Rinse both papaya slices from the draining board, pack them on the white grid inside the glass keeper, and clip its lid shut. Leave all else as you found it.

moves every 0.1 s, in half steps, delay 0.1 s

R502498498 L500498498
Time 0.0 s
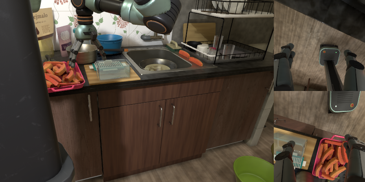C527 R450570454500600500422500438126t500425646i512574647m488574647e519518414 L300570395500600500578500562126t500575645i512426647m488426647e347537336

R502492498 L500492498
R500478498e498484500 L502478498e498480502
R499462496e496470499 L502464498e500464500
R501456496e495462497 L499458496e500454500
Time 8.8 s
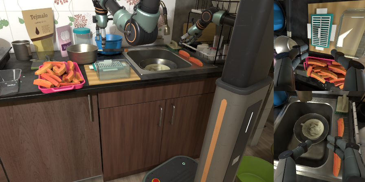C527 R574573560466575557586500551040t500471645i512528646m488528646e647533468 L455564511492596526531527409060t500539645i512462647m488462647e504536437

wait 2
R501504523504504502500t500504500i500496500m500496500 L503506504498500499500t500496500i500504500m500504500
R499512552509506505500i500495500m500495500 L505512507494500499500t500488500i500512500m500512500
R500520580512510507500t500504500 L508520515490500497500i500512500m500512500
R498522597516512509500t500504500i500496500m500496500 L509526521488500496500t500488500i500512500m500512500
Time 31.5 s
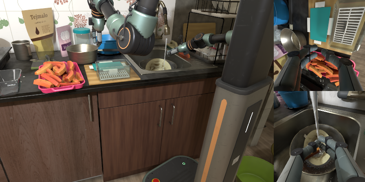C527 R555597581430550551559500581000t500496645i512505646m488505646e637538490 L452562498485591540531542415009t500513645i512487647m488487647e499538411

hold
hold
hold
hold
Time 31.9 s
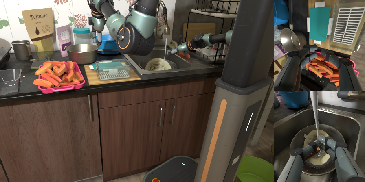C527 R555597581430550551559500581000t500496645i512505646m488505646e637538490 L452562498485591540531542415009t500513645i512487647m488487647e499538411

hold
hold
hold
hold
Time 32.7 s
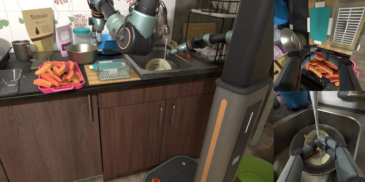C527 R555597581430550551559500581000t500496645i512505646m488505646e637538490 L452562498485591540531542415009t500513645i512487647m488487647e499538411

hold
hold
hold
hold
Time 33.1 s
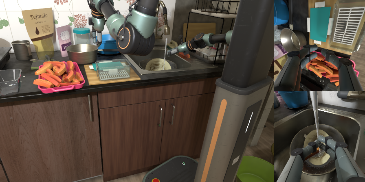C527 R555597581430550551559500581000t500496645i512505646m488505646e637538490 L452562498485591540531542415009t500513645i512487647m488487647e499538411

hold
hold
hold
hold
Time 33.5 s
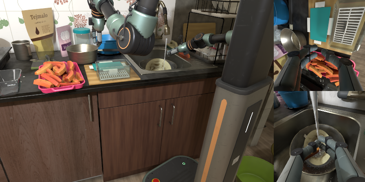C527 R555597581430550551559500581000t500496645i512505646m488505646e637538490 L452562498485591540531542415009t500513645i512487647m488487647e499538411

hold
hold
hold
hold
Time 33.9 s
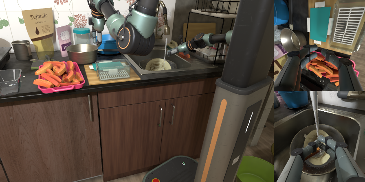C527 R555597581430550551559500581000t500496645i512505646m488505646e637538490 L452562498485591540531542415009t500513645i512487647m488487647e499538411

hold
hold
hold
hold
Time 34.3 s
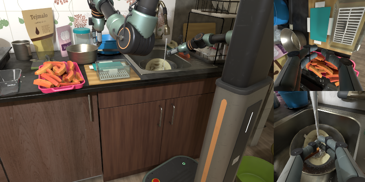C527 R555597581430550551559500581000t500496645i512505646m488505646e637538490 L452562498485591540531542415009t500513645i512487647m488487647e499538411

hold
hold
hold
hold
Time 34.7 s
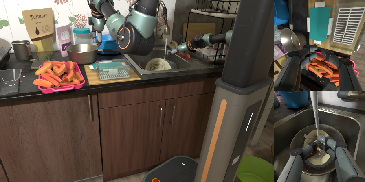C527 R555597581430550551559500581000t500496645i512505646m488505646e637538490 L452562498485591540531542415009t500513645i512487647m488487647e499538411

hold
hold
hold
hold
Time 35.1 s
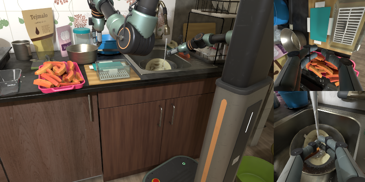C527 R555597581430550551559500581000t500496645i512505646m488505646e637538490 L452562498485591540531542415009t500513645i512487647m488487647e499538411

hold
hold
hold
hold
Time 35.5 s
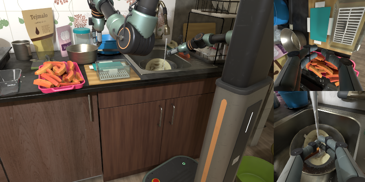C527 R555597581430550551559500581000t500496645i512505646m488505646e637538490 L452562498485591540531542415009t500513645i512487647m488487647e499538411

hold
hold
hold
hold
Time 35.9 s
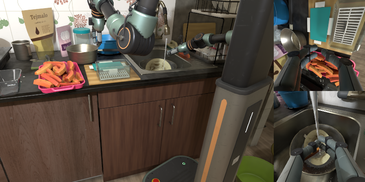C527 R555597581430550551559500581000t500496645i512505646m488505646e637538490 L452562498485591540531542415009t500513645i512487647m488487647e499538411

hold
hold
hold
hold
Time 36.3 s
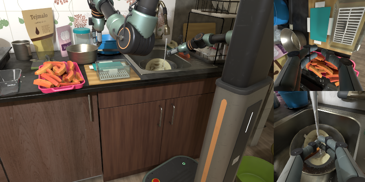C527 R555597581430550551559500581000t500496645i512505646m488505646e637538490 L452562498485591540531542415009t500513645i512487647m488487647e499538411

hold
hold
hold
hold
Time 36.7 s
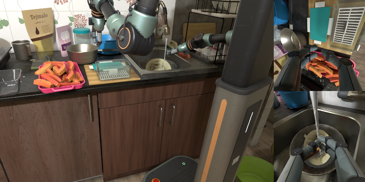C527 R555597581430550551559500581000t500496645i512505646m488505646e637538490 L452562498485591540531542415009t500513645i512487647m488487647e499538411

hold
R499498497498502499500
R494504494488508496500t500498500i500501500m500502500
R487508491479514493500t500487501i500513501m500513501
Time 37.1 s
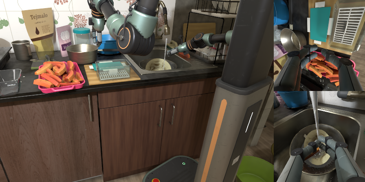C527 R555597581431551551560501580000t500496645i512505646m488505646e637538490 L452562498485591540531542415009t500513645i512487647m488487647e499538411

R483510489472520489500t500480501i500522501m500523501
R482514488466526487500t500474500i500525500m500522500
R480518487463534485500t500481500m500518500
R476520485459540483500
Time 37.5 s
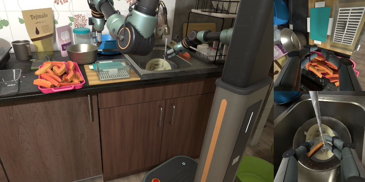C527 R552601579443567548572512569034t500474646i512525647m488525647e631540488 L452562498485591540531542415009t500513645i512487647m488487647e499538412

R475520484460546481500m500505500
R472520485464548478500
R472520485467550478500
R473520483470550475500
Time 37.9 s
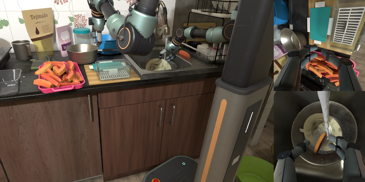C527 R547606576468585542591516538048t500467646i512532647m488532647e614541488 L452562498485591540531542415009t500513645i512487647m488487647e499538412

R473522483475552475500
R476520485480546478500
R483514489487536482500
R494506494494520490500
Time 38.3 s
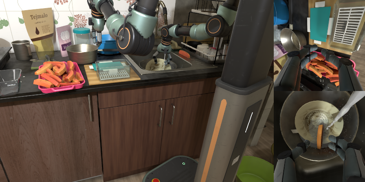C527 R542611573495594533600504503048t500467646i512532647m488532647e596538493 L452562498485591540531542415009t500513645i512487647m488487647e499538411

R499500497
hold
hold
hold
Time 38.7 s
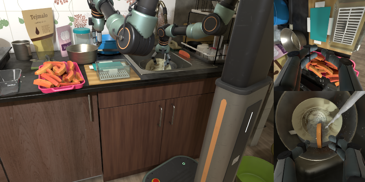C527 R541611572500595532600501498048t500467646i512532647m488532647e592537495 L452562498485591540531542415009t500513645i512487647m488487647e499538411

hold
hold
R504498502
hold
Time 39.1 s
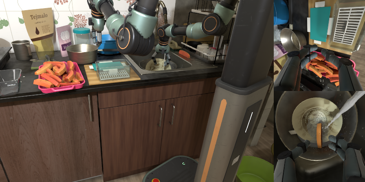C527 R541611572500595532600501498048t500467646i512532647m488532647e592537495 L452562498485591540531542415009t500513645i512487647m488487647e499538411

R503498499
hold
hold
R501502498 L501502498
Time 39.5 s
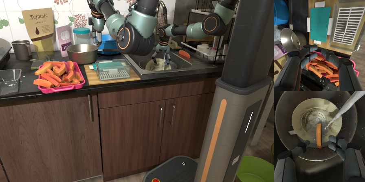C527 R541611572500595532600501498048t500467646i512532647m488532647e592537495 L452562498485591540531542415009t500513645i512487647m488487647e499538411

R501514498e499516502 L503514499e499516502
R503530499e499534502 L503532499e499534502
R503544499e498544504 L503544499e501544503
R502546501e498542504 L500546500e502544501
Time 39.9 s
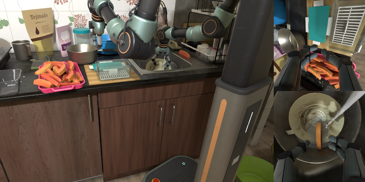C527 R542616572500595532600501498048t500467646i512532647m488532647e592540495 L452567498485591540531542415009t500513645i512487647m488487647e499541411

R500542500e498542504 L501540498e499542502
R501528498e500538500 L501528498e496536503
R501510498
L503498499
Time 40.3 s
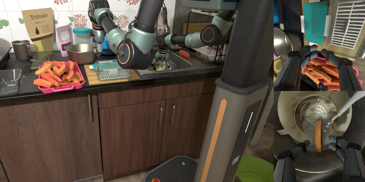C527 R541624572500595532600501498048t500467646i512532647m488532647e592549495 L452575498485591540531542415009t500513645i512487647m488487647e499550411

hold
hold
hold
hold
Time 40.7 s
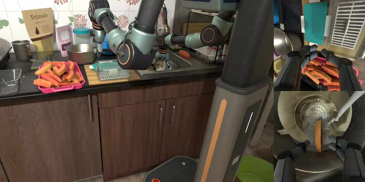C527 R541624572500595532600501498048t500467646i512532647m488532647e592549495 L452574498485591540531542415009t500513645i512487647m488487647e499551411

hold
hold
hold
hold
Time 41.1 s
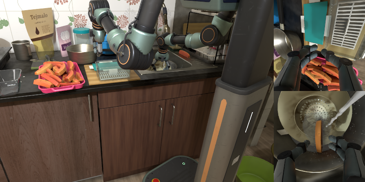C527 R541624572500595532600501498048t500467646i512532647m488532647e592549495 L452574498485591540531542415009t500513645i512487647m488487647e499551411

hold
hold
hold
hold
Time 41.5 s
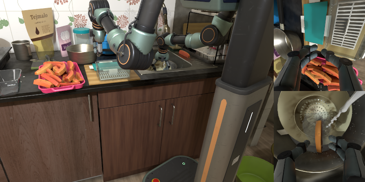C527 R541624572500595532600501498048t500467646i512532647m488532647e592549495 L452574498485591540531542415009t500513645i512487647m488487647e499551411

hold
hold
hold
hold
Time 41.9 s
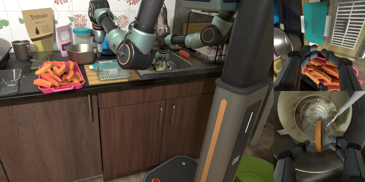C527 R541624572500595532600501498048t500467646i512532647m488532647e592549495 L452574498485591540531542415009t500513645i512487647m488487647e499551411

hold
hold
hold
hold
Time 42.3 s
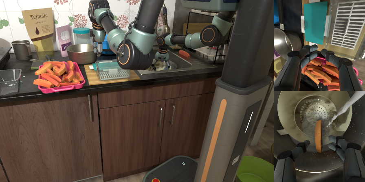C527 R541624572500595532600501498048t500467646i512532647m488532647e592549495 L452574498485591540531542415009t500513645i512487647m488487647e499551411

hold
hold
hold
hold
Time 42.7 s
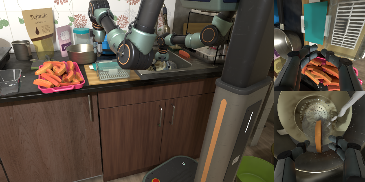C527 R541624572500595532600501498048t500467646i512532647m488532647e592549495 L452574498485591540531542415009t500513645i512487647m488487647e499551411

hold
hold
hold
hold
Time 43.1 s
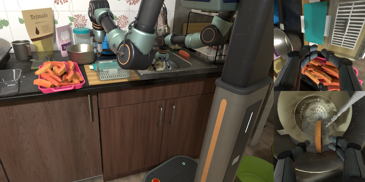C527 R541624572500595532600501498048t500467646i512532647m488532647e592549495 L452574498485591540531542415009t500513645i512487647m488487647e499551411

hold
hold
hold
hold
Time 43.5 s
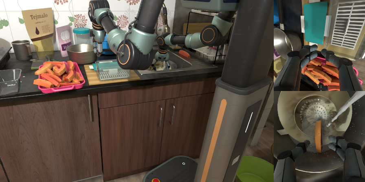C527 R541624572500595532600501498048t500467646i512532647m488532647e592549495 L452574498485591540531542415009t500513645i512487647m488487647e499551411

hold
hold
hold
hold
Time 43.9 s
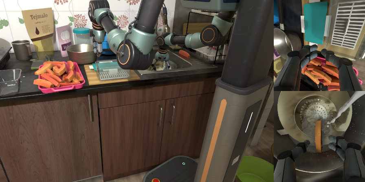C527 R541624572500595532600501498048t500467646i512532647m488532647e592549495 L452574498485591540531542415009t500513645i512487647m488487647e499551411

hold
hold
hold
hold
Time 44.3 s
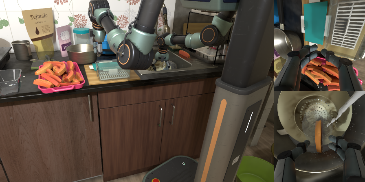C527 R541624572500595532600501498048t500467646i512532647m488532647e592549495 L452574498485591540531542415009t500513645i512487647m488487647e499551411

hold
hold
hold
hold
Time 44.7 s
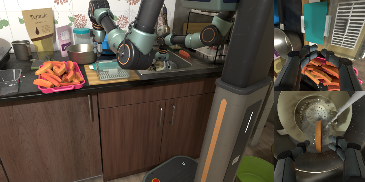C527 R541624572500595532600501498048t500467646i512532647m488532647e592549495 L452574498485591540531542415009t500513645i512487647m488487647e499551411

hold
hold
hold
hold
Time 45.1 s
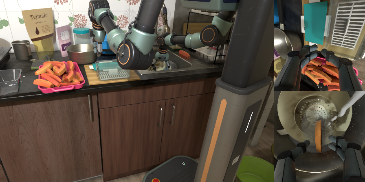C527 R541624572500595532600501498048t500467646i512532647m488532647e592549495 L452574498485591540531542415009t500513645i512487647m488487647e499551411

hold
hold
R499514506494502494500t500501500m500499500
R496530512488506489500t500505499i500497499m500497499
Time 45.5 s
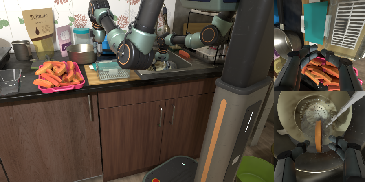C527 R541624572500595531600501498048t500467646i512532647m488532647e592549495 L452574498485591540531542415009t500513645i512487647m488487647e499551411

R493536517486508488500t500504500i500497500m500496500
R495536513488506489500i500498500m500498500
R499530511491504491500t500505499i500495500m500496500
R502524508495502493500t500502500i500499500m500499500
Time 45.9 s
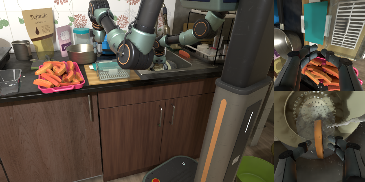C527 R540632575510597522599491494041t500471646i512529646m488529646e585544507 L452575498485591540531542415009t500513645i512487647m488487647e499551411

R504520505497502494500t500499500
R504518505498502495500
Rt500498500
R502502501
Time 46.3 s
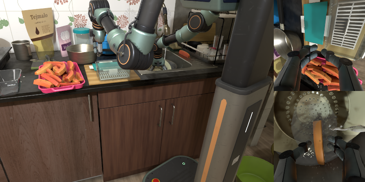C527 R541637577515597520599486493040t500471645i512528646m488528646e580537516 L452574498485591540531542415009t500513645i512487647m488487647e499551411

R501498498500500500500
hold
R502498496
hold
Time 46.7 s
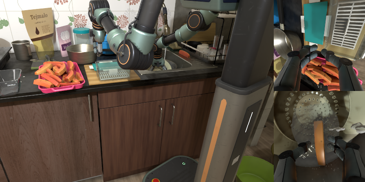C527 R541637577515597520599486492040t500471645i512528646m488528646e579536518 L452574498485591540531542415009t500513645i512487647m488487647e499551411

hold
hold
R502496496
hold
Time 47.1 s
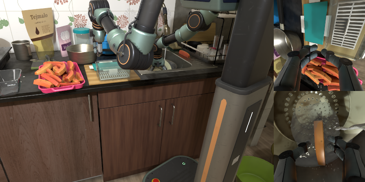C527 R541637577515597520599486493040t500471645i512528646m488528646e579536518 L452574498485591540531542415009t500513645i512487647m488487647e499551411

hold
hold
hold
hold
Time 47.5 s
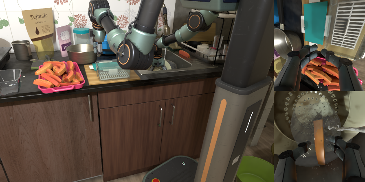C527 R541637576515597520599486492040t500471645i512528646m488528646e579537517 L452574498485591540531542415009t500513645i512487647m488487647e499551411

hold
hold
Rt500500501
hold
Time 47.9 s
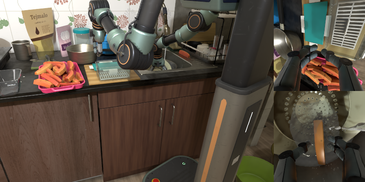C527 R541637576515597520599486493040t500471645i512528646m488528646e579537517 L452574498485591540531542415009t500513645i512487647m488487647e499551411

hold
hold
hold
hold
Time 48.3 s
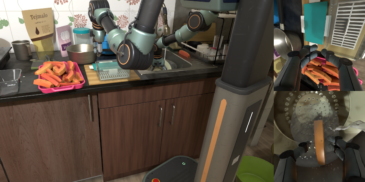C527 R541637576515597520599486493040t500471646i512528646m488528646e579537517 L452574498485591540531542415009t500513645i512487647m488487647e499551411

hold
hold
Rt500500499
hold
